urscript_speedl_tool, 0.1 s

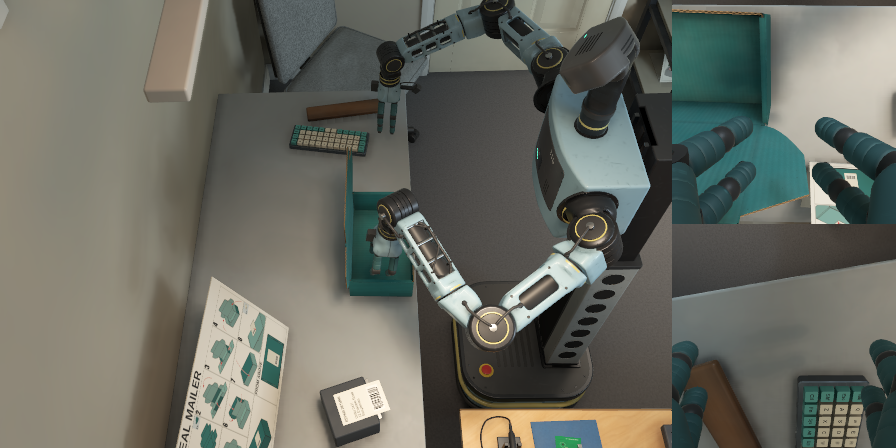R 88 1517 1397, 0 100 -1, -17 -1 -99, 112, tips 19 -66 131, 19 66 131, -19 66 131, -19 -66 131. L 41 1370 799, -15 99 1, -2 1 -100, 41, tips 18 29 131, 19 -29 131, -19 -29 131, -19 29 131. Base. Camera 2409, -4 83 55, 100 5 0

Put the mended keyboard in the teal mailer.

speedl(in_tool([0.000, 0.000, 0.000, 0.00, 0.00, 0.00]), a=5) # right
rq_move(0) # right
set_thumb([0.000, 0.000, 0.000]) # right
set_index([0.000, 0.000, 0.000]) # right
set_middle([0.000, 0.000, 0.000]) # right
set_ring([0.000, 0.000, 0.000]) # right
speedl(in_tool([0.007, 0.075, -0.054, 0.00, 0.00, 0.00]), a=5) # left
rq_move(160) # left
set_thumb([0.000, 0.000, 0.000]) # left
set_index([0.000, 0.000, 0.000]) # left
set_middle([0.000, 0.000, 0.000]) # left
set_ring([0.000, 0.000, 0.000]) # left
set_base([0.000, 0.000, 0.00])
